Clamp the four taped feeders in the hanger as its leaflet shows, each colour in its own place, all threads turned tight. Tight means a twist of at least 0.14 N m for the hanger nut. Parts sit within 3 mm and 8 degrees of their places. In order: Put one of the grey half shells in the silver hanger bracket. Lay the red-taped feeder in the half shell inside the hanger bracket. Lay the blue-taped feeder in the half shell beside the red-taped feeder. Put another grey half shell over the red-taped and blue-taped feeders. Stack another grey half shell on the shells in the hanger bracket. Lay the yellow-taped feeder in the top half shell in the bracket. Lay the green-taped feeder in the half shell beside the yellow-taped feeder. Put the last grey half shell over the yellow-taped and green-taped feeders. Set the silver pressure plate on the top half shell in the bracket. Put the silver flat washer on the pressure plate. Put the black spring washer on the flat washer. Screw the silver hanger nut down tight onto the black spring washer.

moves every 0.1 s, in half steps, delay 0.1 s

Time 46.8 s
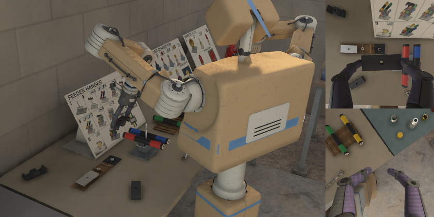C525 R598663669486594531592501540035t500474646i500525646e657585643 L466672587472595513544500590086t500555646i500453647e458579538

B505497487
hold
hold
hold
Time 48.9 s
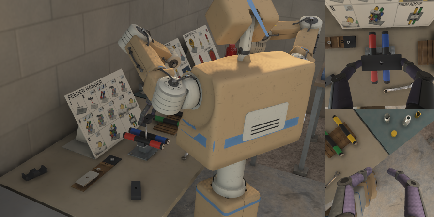C525 R602663670487594532593500537035t500474646i500525646e662585642 L492682612473595514547500588086t500555646i500453647e481585569

L496498489502500501500
L496504489
L498510495
L500520496
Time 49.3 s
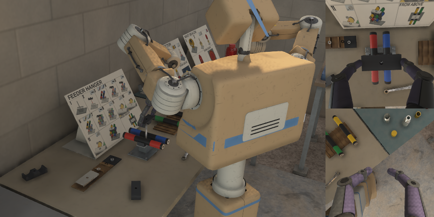C525 R602663670487594532593500537035t500474646i500525646e662585642 L491683611472595515547500588086t500555646i500453647e480585569

L499526497
L499532497
L499538497
L500544496
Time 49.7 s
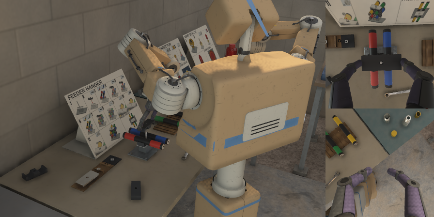C525 R602663670487594532593500537035t500474646i500525646e662585642 L491689611472595515547500588086t500555646i500453647e480589571

L500542496
L499540497
L499534497
L501524498
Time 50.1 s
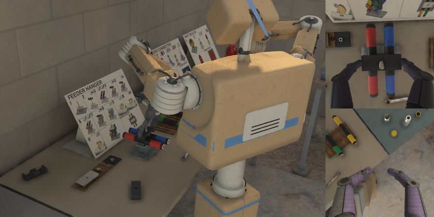C525 R602663670487594532593500537035t500474646i500525646e662585642 L491699611472595515547500588086t500555646i500453647e481596573

L500514496
hold
hold
hold
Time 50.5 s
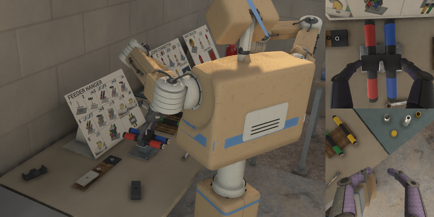C525 R602663670487594532593500537035t500474646i500525646e662585642 L491701611472595515547500588088t500556646i500452647e481599573

Lt500490500i500514499
Lt500499500i500500501
Lt500502500i500498500
Lt500504500i500496500
Lt500509500i500488500
Li500488500
Lt500502500i500491500
Lt500498500i500497499
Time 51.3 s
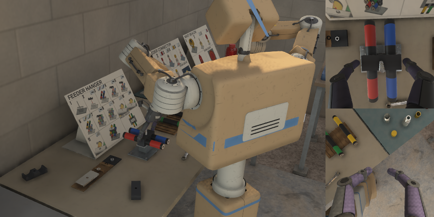C525 R602663670487594532593500537035t500474646i500525646e662585642 L491701611472595515547500588105t500564646i500442647e481599573

Lt500497500
hold
L499488497t500499500
L499470497
L492444494
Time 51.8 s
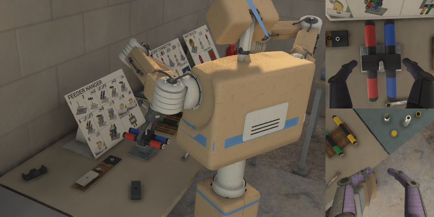C525 R602663670487594532593500537035t500474646i500525646e662585642 L491700611472595515547500588106t500561646i500439646e481599573

L478422485
L455420473500502500500
L427430462500504500500e443442445
L410452453500506500500
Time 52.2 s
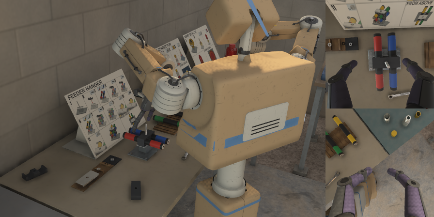C525 R602663670487594532593500537035t500474646i500525646e662585642 L485685608472595516548499588106t500561646i500439646e475588568

L401472448501506503500
L401488448501506503500e425502427
L401496448501508503500e422518419
L399502447501508503500e425530413
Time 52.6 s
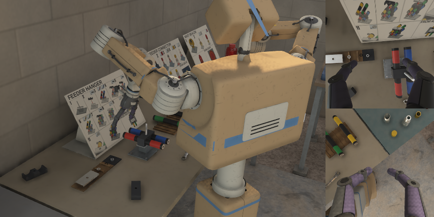C525 R602663670487594532593500537035t500474646i500525646e662585642 L464680598472594518552499585106t500561646i500439646e460583553

L395508446501508503500e432536408
L395512446503508504500e442542406
L397516447503508504500e450548404
L399518447503508504500e461548407
